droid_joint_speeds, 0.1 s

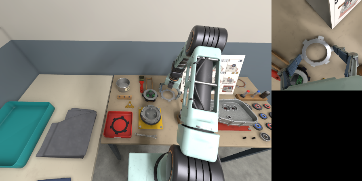R joints 12 57 1 89 -2 34 21, 566 -108 14, 0 0 -100, -51 -86 0, 126. Torso joints 402. Base. Camera -3 136 753, 63 1 -77, 2 -100 0

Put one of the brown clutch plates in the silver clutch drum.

[0.01, -0.34, 0.03, 0.15, -0.01, 0.18, -0.07, 0.14, 0.000, 0.000, 0.000, 0.00]
